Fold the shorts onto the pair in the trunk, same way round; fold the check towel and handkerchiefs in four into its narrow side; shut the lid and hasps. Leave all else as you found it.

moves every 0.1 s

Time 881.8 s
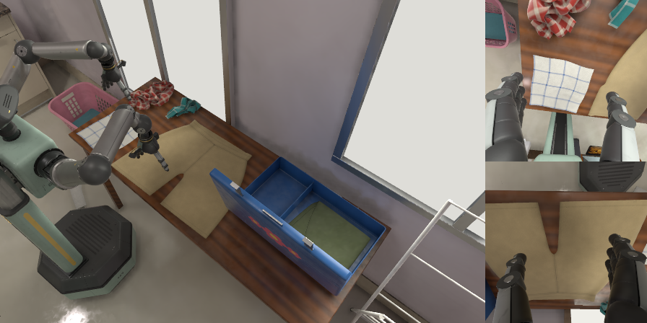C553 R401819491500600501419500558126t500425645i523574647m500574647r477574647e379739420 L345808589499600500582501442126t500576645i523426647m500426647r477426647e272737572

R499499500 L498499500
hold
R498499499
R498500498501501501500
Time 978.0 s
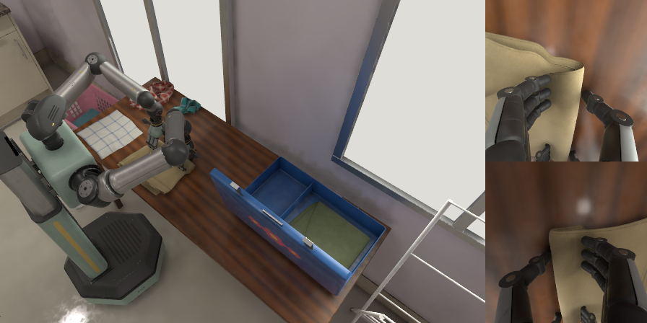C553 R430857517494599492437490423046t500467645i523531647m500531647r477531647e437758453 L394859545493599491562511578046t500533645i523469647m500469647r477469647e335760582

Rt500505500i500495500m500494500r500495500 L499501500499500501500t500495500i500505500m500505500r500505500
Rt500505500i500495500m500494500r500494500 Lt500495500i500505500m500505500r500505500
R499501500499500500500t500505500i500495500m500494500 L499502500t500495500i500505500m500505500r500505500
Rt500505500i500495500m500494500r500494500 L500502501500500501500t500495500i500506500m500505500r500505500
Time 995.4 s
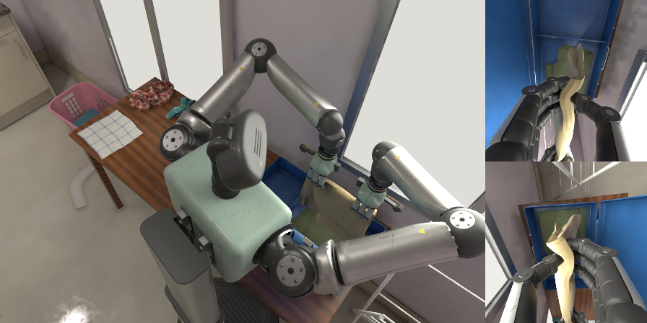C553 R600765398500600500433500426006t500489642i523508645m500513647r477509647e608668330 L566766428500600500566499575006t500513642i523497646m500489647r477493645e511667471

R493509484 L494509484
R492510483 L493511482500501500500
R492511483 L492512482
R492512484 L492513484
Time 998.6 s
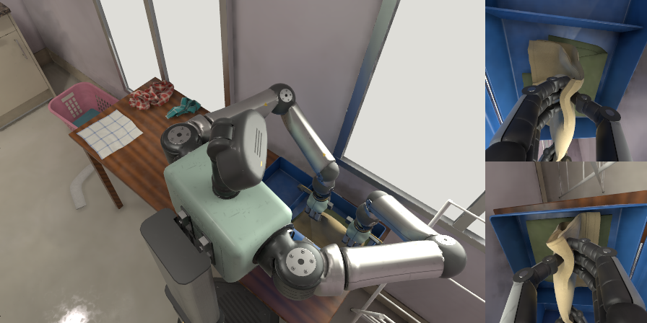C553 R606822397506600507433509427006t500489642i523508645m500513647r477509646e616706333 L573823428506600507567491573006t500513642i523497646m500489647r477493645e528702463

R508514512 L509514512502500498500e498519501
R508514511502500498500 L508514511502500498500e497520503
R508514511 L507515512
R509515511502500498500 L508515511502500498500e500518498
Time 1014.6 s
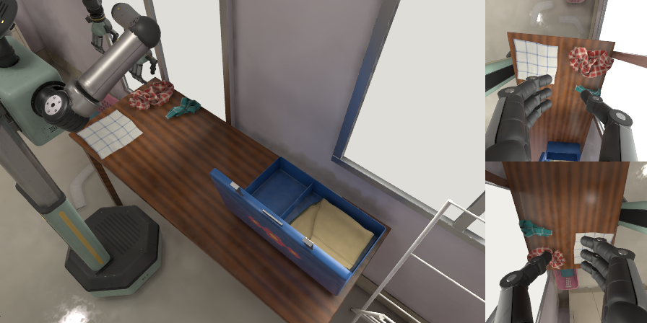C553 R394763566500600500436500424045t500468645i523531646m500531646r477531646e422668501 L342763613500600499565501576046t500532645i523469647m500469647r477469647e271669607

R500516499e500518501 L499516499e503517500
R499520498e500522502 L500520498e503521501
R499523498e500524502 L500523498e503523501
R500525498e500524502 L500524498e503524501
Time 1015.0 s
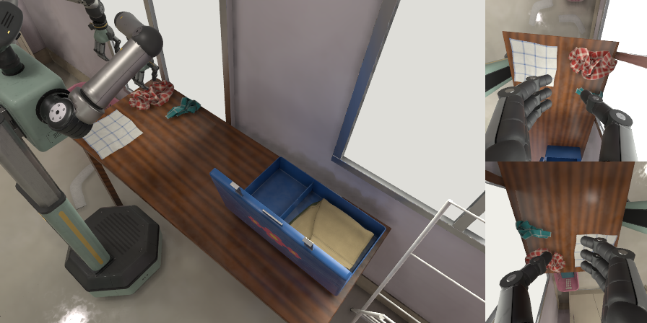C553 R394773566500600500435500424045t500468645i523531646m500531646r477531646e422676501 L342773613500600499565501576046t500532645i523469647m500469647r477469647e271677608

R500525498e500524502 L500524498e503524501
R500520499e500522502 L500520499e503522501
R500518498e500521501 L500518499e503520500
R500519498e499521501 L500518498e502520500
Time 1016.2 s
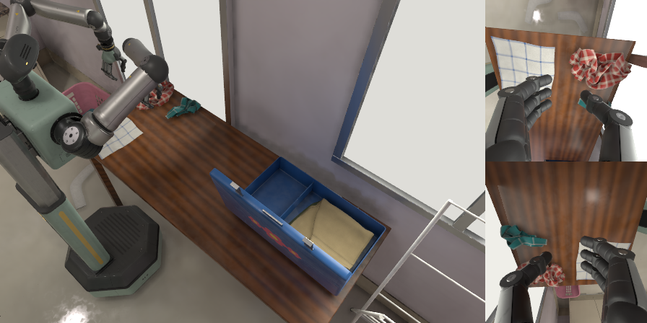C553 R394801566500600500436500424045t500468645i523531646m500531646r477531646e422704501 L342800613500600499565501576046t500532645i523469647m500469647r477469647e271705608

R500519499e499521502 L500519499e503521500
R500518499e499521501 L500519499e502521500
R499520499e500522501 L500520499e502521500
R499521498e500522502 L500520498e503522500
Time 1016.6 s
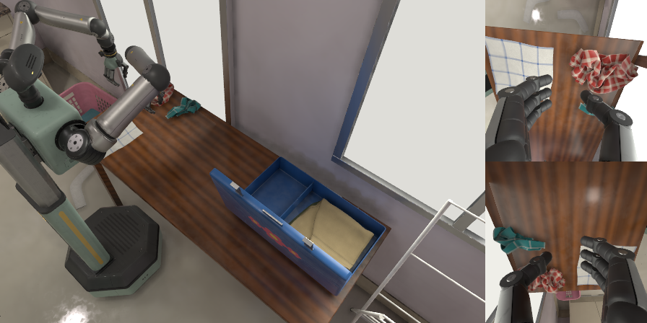C553 R394810566500600500435500424045t500468645i523531646m500531646r477531646e422713501 L342810613500600499565501576046t500532645i523469647m500469647r477469647e271714608

R500519498e500521501 L500519498e503521500
R500520499e500522501 L500520498e502521500
R500520499e500522501 L500519499e502521500
R500518498e499521501 L500518499e502521500
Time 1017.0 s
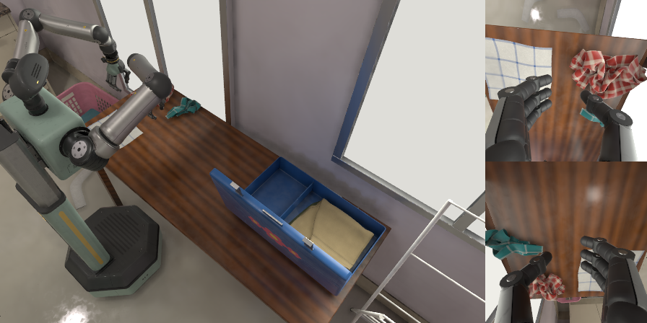C553 R394819566500600500435500424045t500468645i523531646m500531646r477531646e422723501 L342819613500600499565501576046t500532645i523469647m500469647r477469647e271723608

R500515498e499519500 L500515499e502519499
R500511499e499515500 L499511498e502515499
R500506499e499509501 L499506498e502509500
hold
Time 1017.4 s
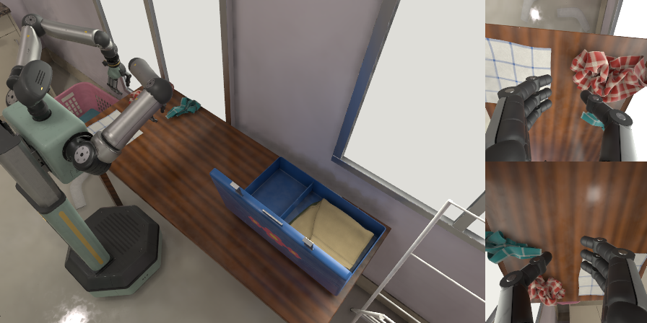C553 R394823566500600500436500424045t500468645i523531646m500531646r477531646e422729501 L342823613500600499565501576046t500532645i523469647m500469647r477469647e271729607

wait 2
L500500499
hold
Lt500501500i500499500r500499500
Lt500509503i500489502m500492502r500489502
Lt500524504i500463501m500477503r500463501
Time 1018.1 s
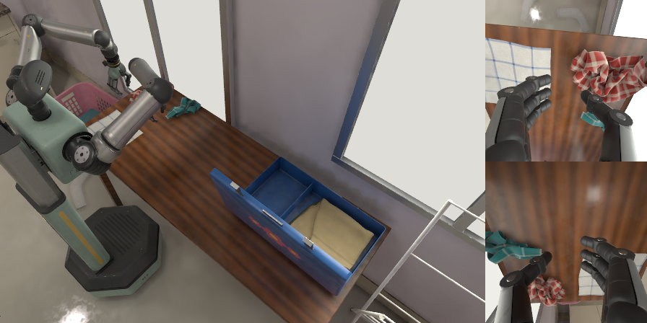C553 R394823566500600500436500424045t500468645i523531646m500531646r477531646e422729501 L342823613500600499565501576048t500534645i523467647m500468647r477467647e271729607

Lt500534502i500447494m500467502r500447494
Lt500536498i500448487m500466498r500448487
Lt500526496m500476497
Li500483490r500483490
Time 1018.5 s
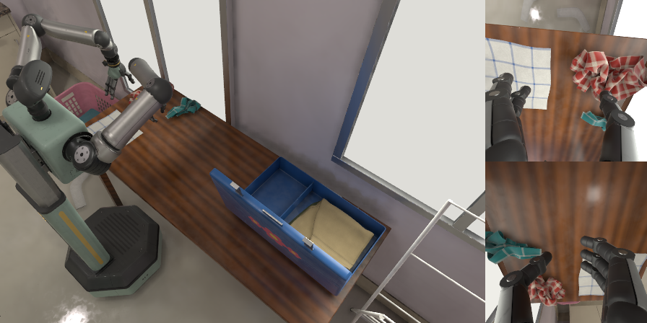C553 R394823566500600500436500424045t500468645i523531646m500531646r477531646e422729501 L342823613500600499565501576121t500569647i523410639m500431648r477410639e271730607

Li500489491r500488491
Li500491492r500490492
Lt500499499i500493494m500503499
L501499498500502500500t500495500m500506500
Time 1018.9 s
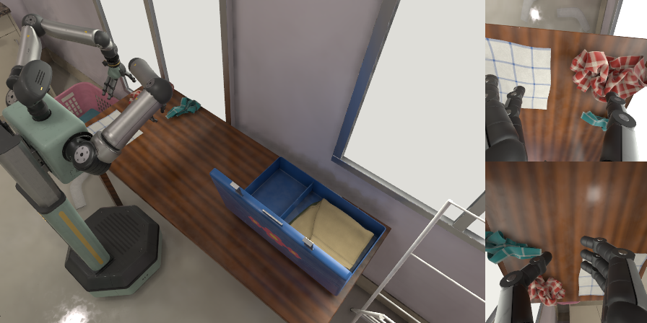C553 R394823566500600500436500424045t500468645i523531646m500531646r477531646e422729501 L342823613500600499565501576126t500575645i523399630m500427647r477398630e271730607

R500499498 L502500498501504501500t500492500m500509500
R500500497500501500500 L503501497501506501500t500490500m500510500
R501500496 L504501497501508501500t500490500m500511500
R501500496 L505501497501510501500t500491499m500510499
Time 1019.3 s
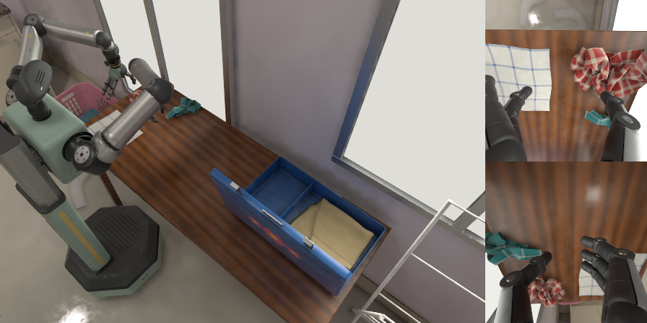C553 R395823566500600500435500424045t500468645i523531646m500531646r477531646e422729500 L343824613498600500571501570108t500564646i523397629m500439647r477397629e273729607

R501500495500501500500 L506502496501512502500t500493499m500510499
R501500495 L507503496501514502500t500494500m500511500
R501500495500501500500 L508503496501515502500t500494500m500511500
R501500494500502500500 L508503496502515502500t500493500m500512500
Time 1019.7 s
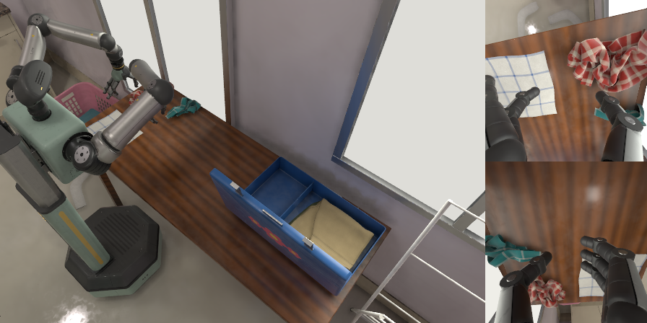C553 R395823564500600500434500425045t500468645i523531646m500531646r477531646e423729499 L346825612496600502584502554088t500557645i523397629m500451647r477397629e279728606

R501500494 L507503496502515502500t500492500m500512500
R501500494500501500500 L507503497501516502500t500491500m500512500
R501500495500501500500 L507504497501516502500t500491500m500512500
R501500495500502500500 L507504497502516502500t500491500m500512500e516497495
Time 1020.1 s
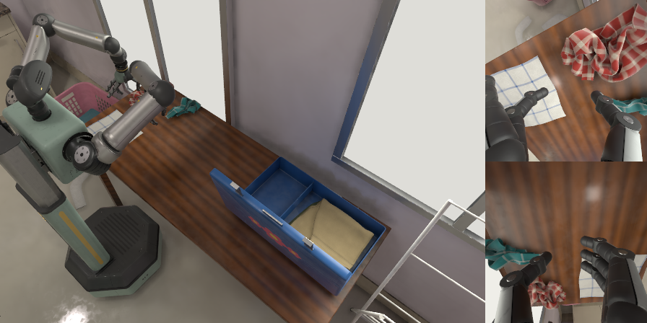C553 R396824562500600500432500426045t500468645i523531646m500531646r477531646e425729498 L349827611493600505595505532066t500549645i523397629m500465647r477397629e285727605

R501500495 L507504497502516502500t500491500m500512500e516496495
R501499494500501500500 L507504497502516502500t500491500m500505500
R501500494500501500500 L507505498502515502500t500491500m500505500
R502500495501502500500 L507505498501515502500t500490500
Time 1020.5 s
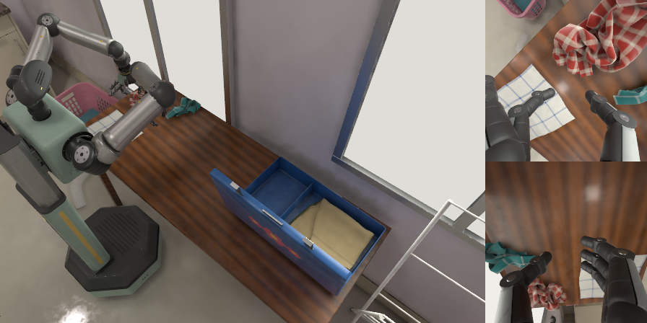C553 R396824560500600500431500428045t500468645i523531646m500531646r477531646e426729496 L352829610492599509599507511048t500540645i523397629m500475647r477397629e291726603

R502500495 L506505498501515502500t500488500
R501500495500501500500 L506505498502516502500m500501500
R500500495 L506505499502516502500t500494498i500502502m500510497r500501501
R501500495500502500500 L506505499501516502500t500498499i500500501m500501500r500501500
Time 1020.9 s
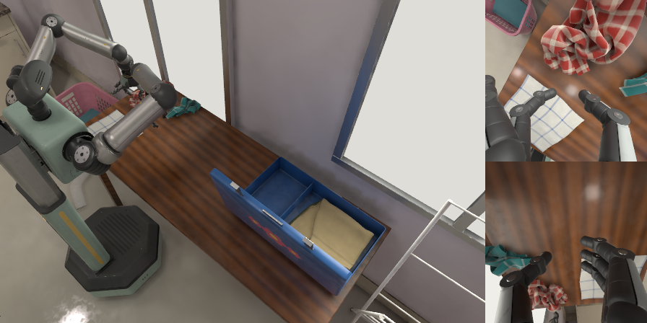C553 R397824558500600500429500429045t500468645i523531646m500531646r477531646e427729494 L355832610491599514598511484033t500529645i523398629m500478646r477397629e296726602

R501500495 L506505499501515503500t500496500m500499501
R501500494500501500500 L506505499502515504500t500494499i500501501m500504499
R501500494500501500500 L507505499502515505500t500501500i500501500m500497500
R501500495500502500500 L507504499502514505500t500499500i500499499r500496496
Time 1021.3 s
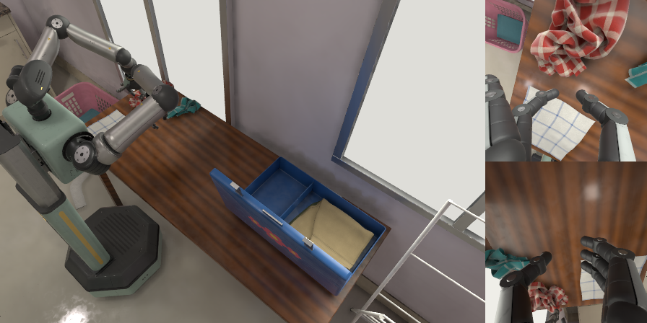C553 R398825556500600500428500431045t500468645i523531646m500531646r477531646e428730493 L358834610489598518591517462026t500525644i523400631m500482645r477402633e302726599

R501500495 L507504500501515506500i500497497
R501500495500501500500 L507505500501515506500m500498501e517510496
R501500495500501500500 L507506500502515505500
R500500495500502500500 L506506501502515505500
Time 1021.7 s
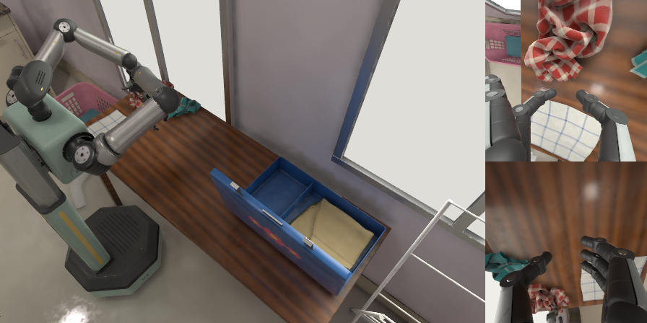C553 R398825554499600500426500432045t500468645i523531646m500531646r477531646e429730491 L362837611485596522578526443030t500525645i523400632m500477647r477402633e309729597

R500499495 L506506501502515505500
R501499495500501499500 L506508500502514505500
R501500495500501499500 L505509501501514506500
R501500495500502500500 L504511502501515506500
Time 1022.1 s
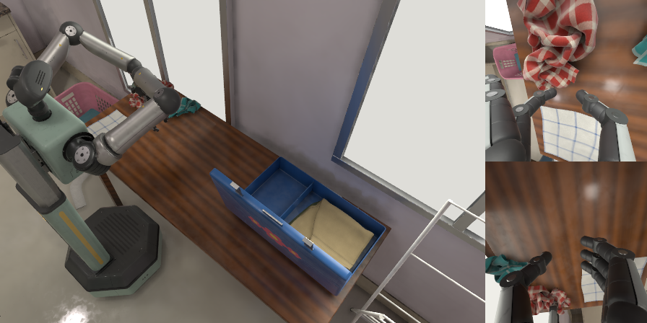C553 R399825553500600501425501434045t500468645i523531646m500531646r477531646e430730489 L365841611482594528561533428030t500525645i523400632m500477647r477402633e316730593

R501500495 L503512502502514505500e512513499
R500500496500501500500 L501514502502510503500e507517504
R499500497 L500517503501506502500e506517504
R499500497499501500500 L498521503e506517503
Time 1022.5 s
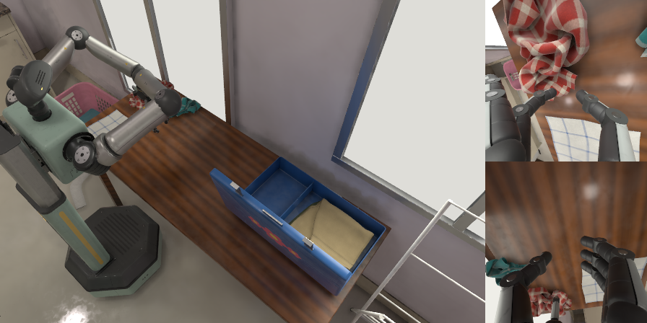C553 R400825551500600501424500436045t500468645i523531646m500531646r477531646e431730488 L366846613482593533547537420030t500525645i523400632m500477647r477402633e320736593

R500500497 L497523503
L496519502
R499499498 L498512501
L498505500
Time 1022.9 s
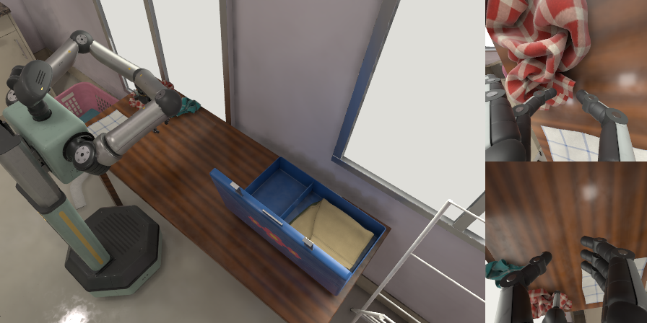C553 R400826550500600500423500436045t500468645i523531646m500531646r477531646e431731488 L365856614481593533546538420030t500525645i523400632m500477647r477402633e322742595

hold
hold
L499500500
hold
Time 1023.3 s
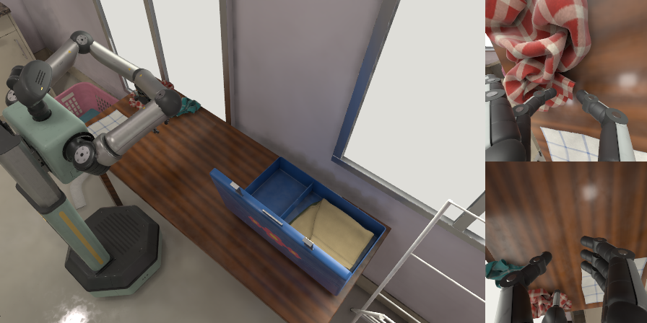C553 R400826550500600500423500436045t500468645i523531646m500531646r477531646e431731488 L365856614481593533546538420030t500525645i523400632m500477647r477402633e322742595

hold
R499499500 L499499500
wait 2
L499501500
L498503501e499509504
